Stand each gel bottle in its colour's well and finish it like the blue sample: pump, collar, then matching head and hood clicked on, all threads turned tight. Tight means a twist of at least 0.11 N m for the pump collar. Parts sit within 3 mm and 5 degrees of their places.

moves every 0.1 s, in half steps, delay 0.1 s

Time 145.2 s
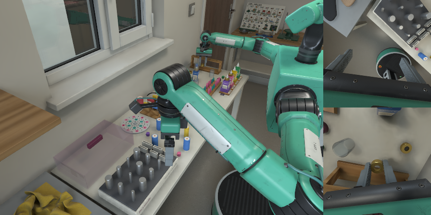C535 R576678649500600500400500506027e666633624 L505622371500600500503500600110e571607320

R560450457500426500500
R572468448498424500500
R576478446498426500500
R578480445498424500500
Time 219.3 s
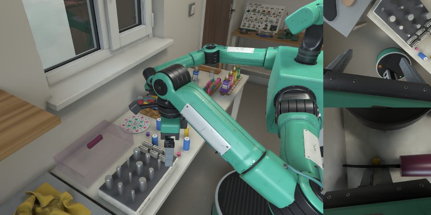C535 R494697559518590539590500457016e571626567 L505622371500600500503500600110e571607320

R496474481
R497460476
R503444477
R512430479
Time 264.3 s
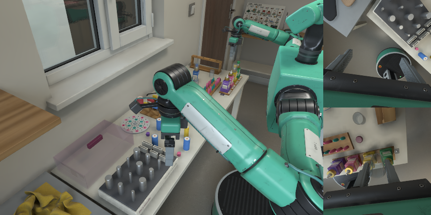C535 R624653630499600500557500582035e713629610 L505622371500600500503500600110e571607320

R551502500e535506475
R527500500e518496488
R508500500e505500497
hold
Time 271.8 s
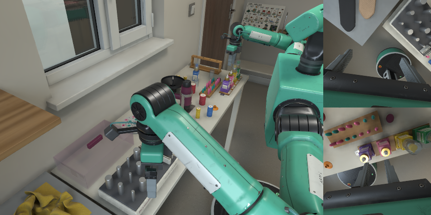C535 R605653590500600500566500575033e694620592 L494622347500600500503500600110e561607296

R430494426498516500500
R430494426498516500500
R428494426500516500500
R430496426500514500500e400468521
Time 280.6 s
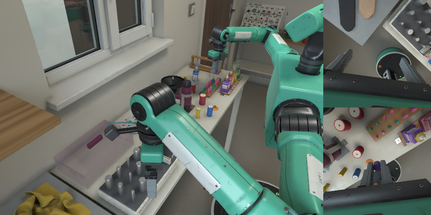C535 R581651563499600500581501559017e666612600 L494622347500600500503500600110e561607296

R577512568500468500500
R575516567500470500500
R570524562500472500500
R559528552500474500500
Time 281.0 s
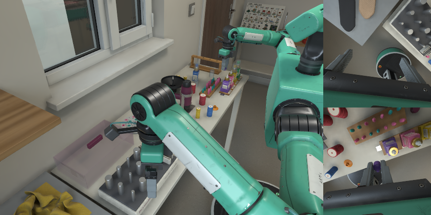C535 R597655578500600499566501576017e688618595 L494622347500600500503500600110e561607296

R541532536502480500500e548518479
R523532521502484500500e529514485
R510518510e511508493
R505504503
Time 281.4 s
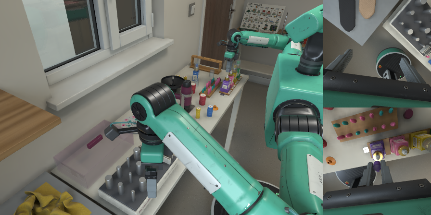C535 R603661583500600500556500583017e695621591 L494622347500600500503500600110e561607296

hold
hold
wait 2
R500498498
hold
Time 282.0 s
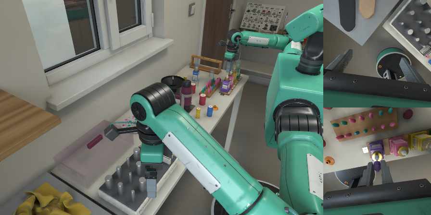C535 R603661583500600500556500583017e695621591 L494622347500600500503500600110e561607296

hold
R502500500
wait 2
R502508500
R500518500
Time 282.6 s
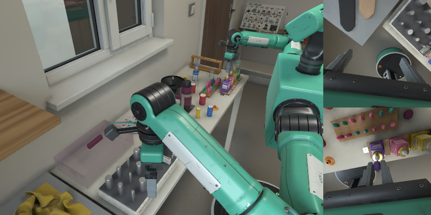C535 R603662583500600500556500583017e695621591 L494622347500600500503500600110e561607296

R500520500
R502516500
R502512500
R502510500
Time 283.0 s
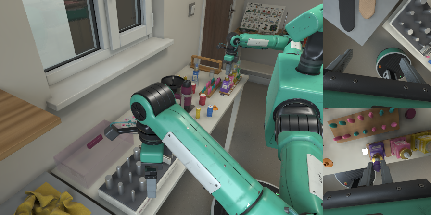C535 R603665583500600500556500583017e696621591 L494622347500600500503500600110e561607296

R502510500
R502512500
R502512500
hold
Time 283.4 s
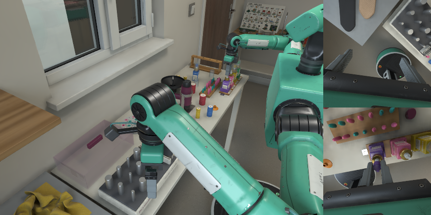C535 R603666583500600501556500583017e696621591 L494622347500600500503500600110e561607296

hold
R502522500
R502532500
R502528500
hold
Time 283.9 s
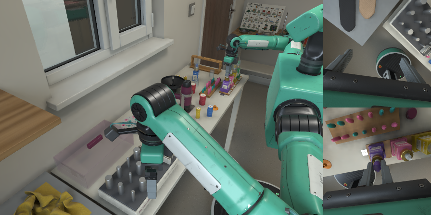C535 R603668583500600501556499583017e696620591 L494622346500600500503500600110e561607296

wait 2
R502510500
R502502500498498500511
R502500500
hold
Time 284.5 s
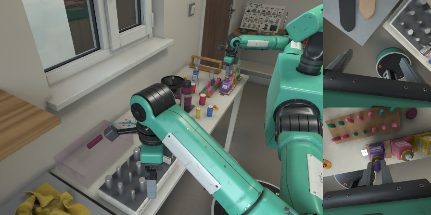C535 R603668583500600500556500583025e696621591 L494622347500600500503500600110e561607296

hold
hold
hold
hold
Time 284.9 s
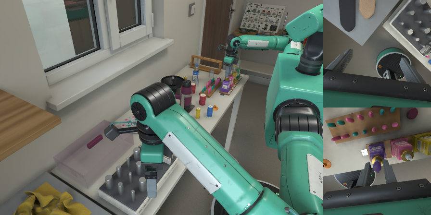C535 R603668583500600500556500583028e696621591 L494622347500600500503500600110e561607296

R502486500
R502472500
R502470500
R502474500
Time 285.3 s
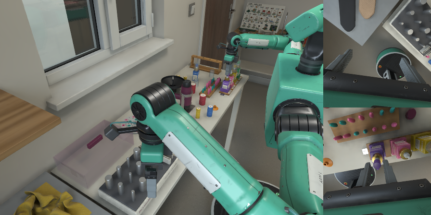C535 R603663583500600500556500583028e696620591 L494622347500600500503500600110e561607296

R504484499
hold
hold
R502500500500500500472
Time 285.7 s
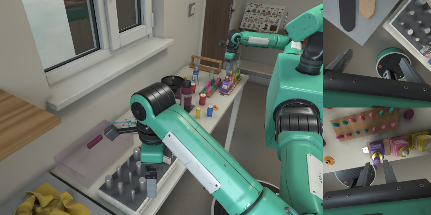C535 R603661583500600500556500583028e696620591 L494622347500600500503500600110e561607296

hold
hold
hold
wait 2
R502508500
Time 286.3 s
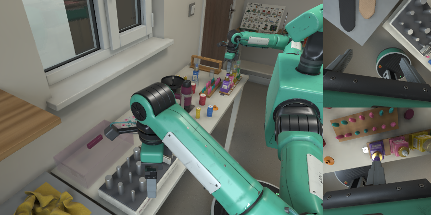C535 R603662583500600500556500583000e696620591 L494622347500600500503500600110e561607296

R500518500
R502524500
R502524500
R502528500
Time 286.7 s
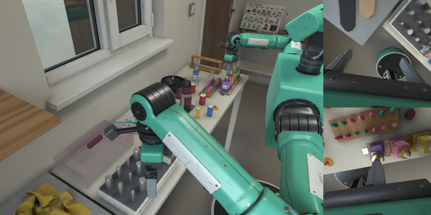C535 R603664583500600500556500583000e696620591 L494622347500600500503500600110e561607296

R502536500
R502538500
hold
hold
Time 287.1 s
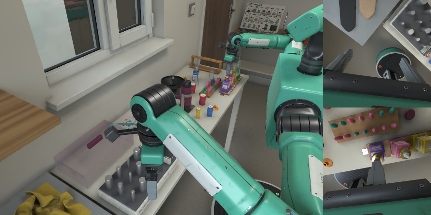C535 R603665583499600501556499583000e696620591 L495623346500600500503500600110e561607296

R502524500
R502510500
R502500500
R502492500498500500528
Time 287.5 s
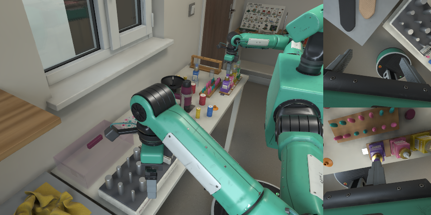C535 R603664583500600500556500583000e696620591 L494622347500600500503500600110e561607296

R504492499
hold
hold
hold
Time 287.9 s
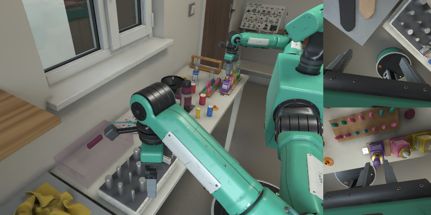C535 R603663583500600500556500583028e696620591 L494622347500600500503500600110e561607296

hold
R500508500
R500516500
R500518500
R502514500
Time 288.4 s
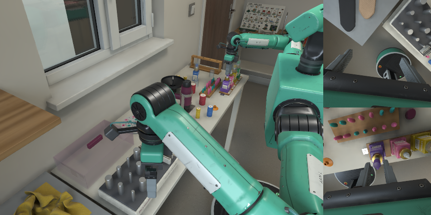C535 R603666583500600500556500583028e696620591 L494622347500600500503500600110e561607296

R502508500
hold
hold
R502500500500500500472
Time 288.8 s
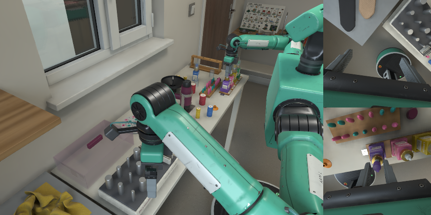C535 R603667583500600500556500583028e696620591 L494622347500600500503500600110e561607296

Re496508499
hold
R502498500
hold
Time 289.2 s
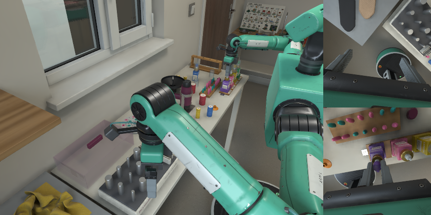C535 R603667583500600500556500583017e696621591 L494622347500600500503500600110e561607296

hold
R502492500
R502488500
R502490500
hold
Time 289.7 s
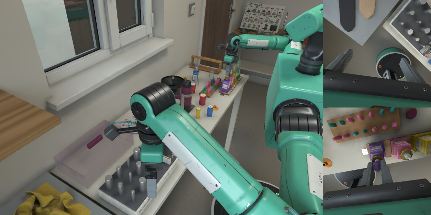C535 R603666583500600500556500583017e696621591 L494622347500600500503500600110e561607296

hold
hold
R502504498
R502508498500500500513
R502506500
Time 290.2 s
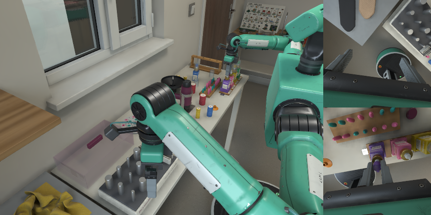C535 R603667583500600500556500583020e696621591 L494622347500600500503500600110e561607296

hold
hold
hold
hold
R499476496
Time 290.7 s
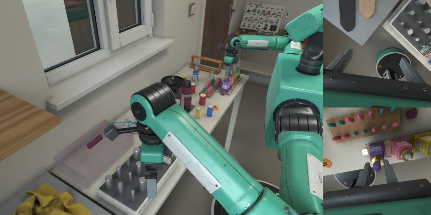C535 R603667583500600500556500583030e696621591 L494622347500600500503500600110e561607296

R495456487500502500500
R481452461500512500500
R468458433502524500503
R458472417502530500500
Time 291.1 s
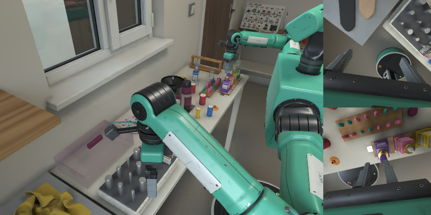C535 R599658575500600500563500578033e689619594 L494622347500600500503500600110e561607296

R455486412500532498500
R455496410498532498500
R455500410498532500500
R455504410500534500500e395464516
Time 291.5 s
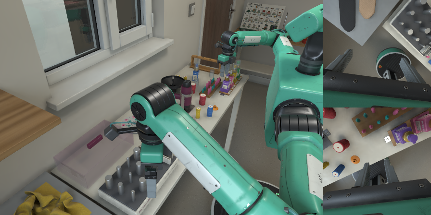C535 R588657556500600500580500560033e670613600 L494622347500600500503500600110e561607296

R453506410500534500500e388466511
R453506410500532502500e384472504
R453510410500532500500e378474497
R453510412500534500500e374472486
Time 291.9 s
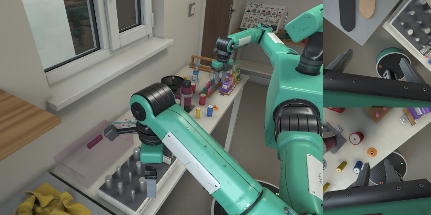C535 R577659536500600501592499539033e644606601 L494622347500600500503500600110e561607296

R453512412500534500500e376476479
R453512412498532502500e380480468
R453512412498532502500
R453514412500532502500
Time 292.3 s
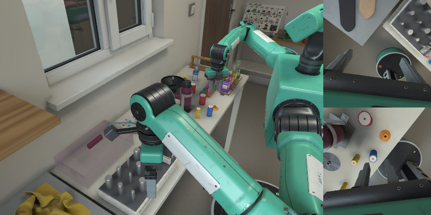C535 R567662516500600500599500516033e617601594 L494622347500600500503500600110e561607296

R453514412500532502500
R453514412500532502500e394490440
R454514414498532502500e403490434
R454516414498532502500
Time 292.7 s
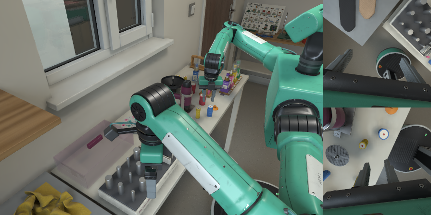C535 R556665496500600501600500491033e592599581 L494622347500600500503500600110e561607296

R452516415500532500500
R452516415500532500500
R452514415498532502500
R452514417499532504500e434504417
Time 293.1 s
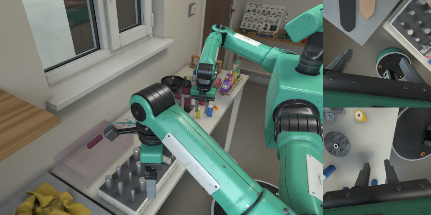C535 R546668479501600501596499471033e578600569 L494622347500600500503500600110e561607296

R452514417500532502500e439500415
R452514415500532502500
R452514415498532502500
R452514415498532502500
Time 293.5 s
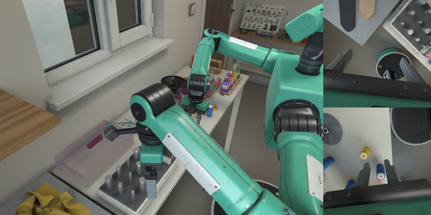C535 R535672460501600501585500448033e565600550 L494622347500600500503500600110e561607296

R452512417498532502500
R458512424498528502500
R462510433500526502500
R469508448500520502500
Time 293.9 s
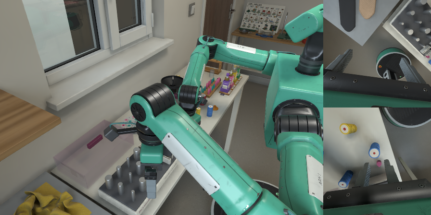C535 R524675440501600500570500428033e555604527 L494622347500600500503500600110e561607296

R477504462498514502500
R489502480498508502500
hold
R502498502
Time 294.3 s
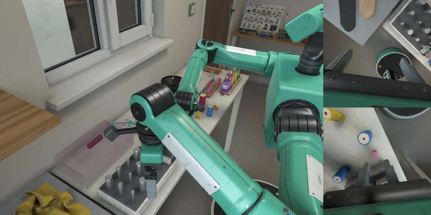C535 R521676434500600500564500423033e553605521 L494622347500600500503500600110e561607296

hold
hold
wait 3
R505498503
hold
